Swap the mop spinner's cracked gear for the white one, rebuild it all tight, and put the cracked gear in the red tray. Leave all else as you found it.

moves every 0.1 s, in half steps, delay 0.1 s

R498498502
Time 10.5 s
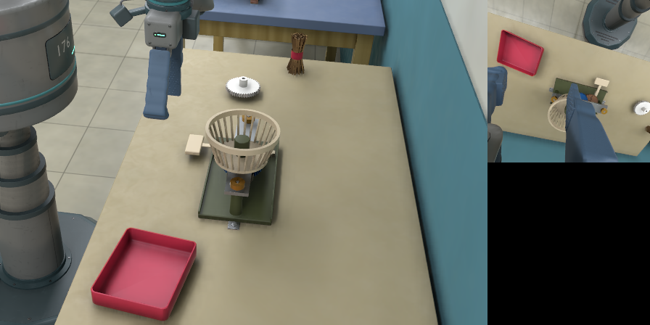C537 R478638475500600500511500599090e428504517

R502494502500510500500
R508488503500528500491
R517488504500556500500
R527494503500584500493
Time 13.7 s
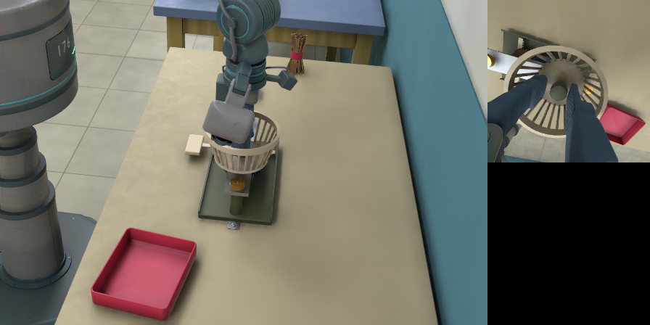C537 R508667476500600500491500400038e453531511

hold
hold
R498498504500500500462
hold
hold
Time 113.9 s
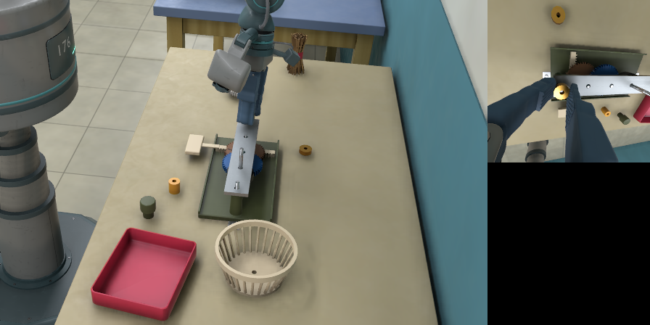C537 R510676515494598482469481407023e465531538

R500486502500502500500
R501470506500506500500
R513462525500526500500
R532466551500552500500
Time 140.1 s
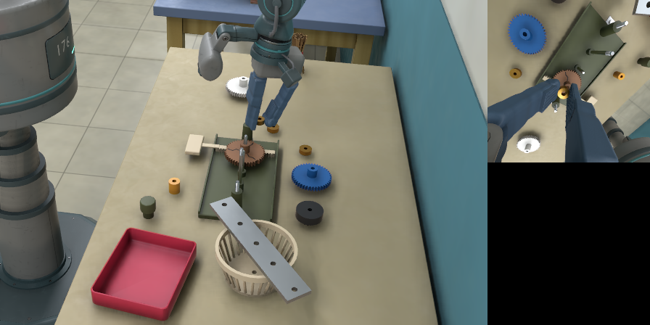C537 R516670501486599497404486477017e464536526

R585540466500514498500
R577544469500514498500
R554540478500510498500
R531530486498506496500
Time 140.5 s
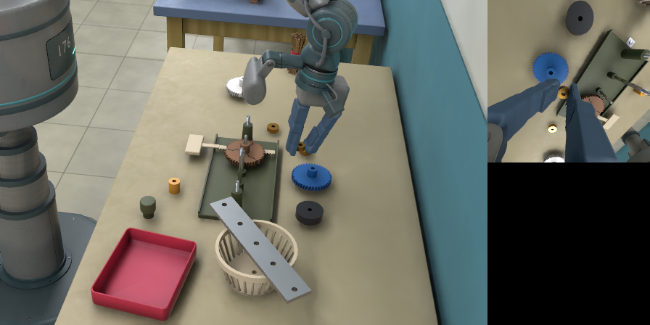C537 R535679493485599499402485487017e472559522

R511514495
hold
R498500502500500500500
hold
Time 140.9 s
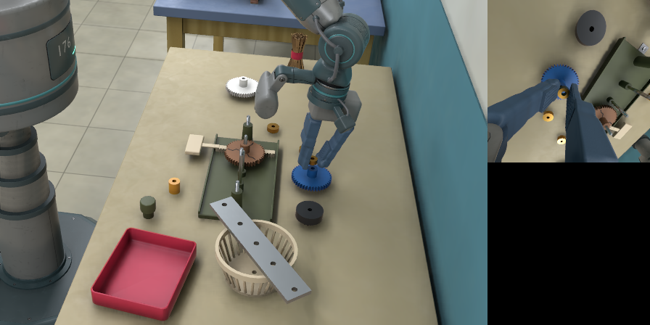C537 R539683491486599499401486490017e473566521

hold
R500506502
R502516504
R500516504
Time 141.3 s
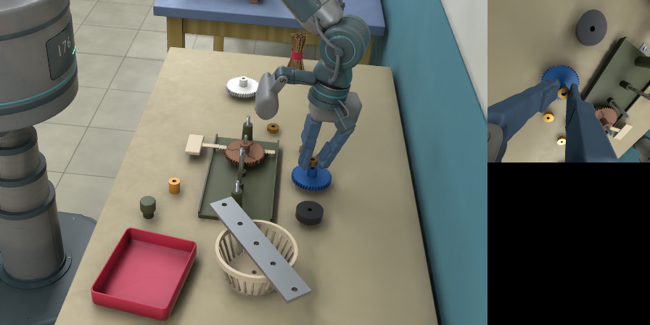C537 R540684491486599499401486490017e474568521

R498510502500500500510
R498502502
hold
hold
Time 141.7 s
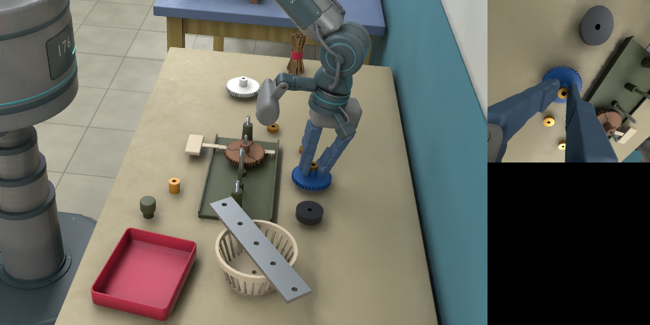C537 R540687492486599499401486490022e474571521

hold
R498496502498500498492
hold
hold
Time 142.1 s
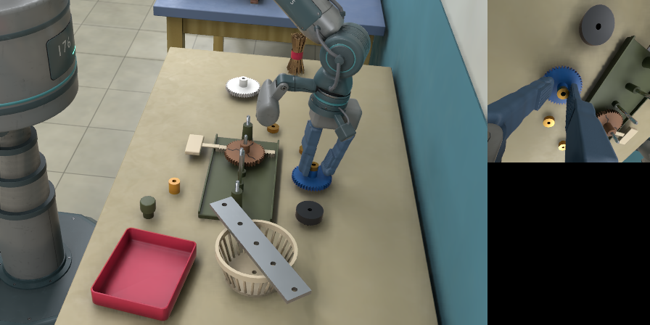C537 R540687492486599499401486490027e474571522

hold
hold
R496496502500500500513
hold
hold
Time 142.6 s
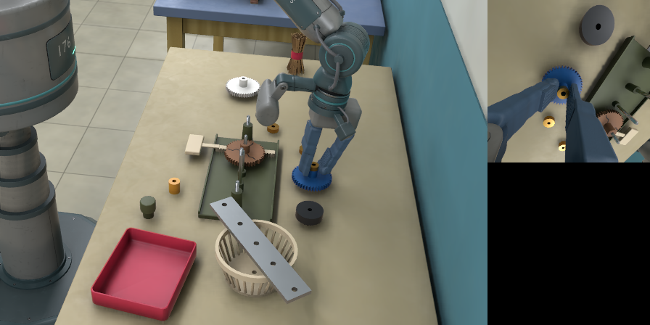C537 R540687492486599498401486490019e474570522

hold
R496496500
R492492501
R488476503500498500500
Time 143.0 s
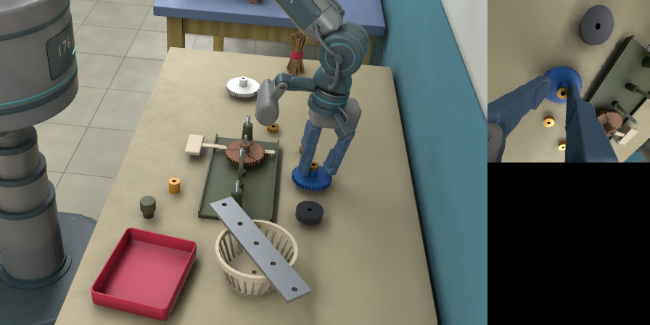C537 R540687492486599498401486490032e474570522

R483456506
R469440512500496500500
R446436522500490498500
R425444531500486498500
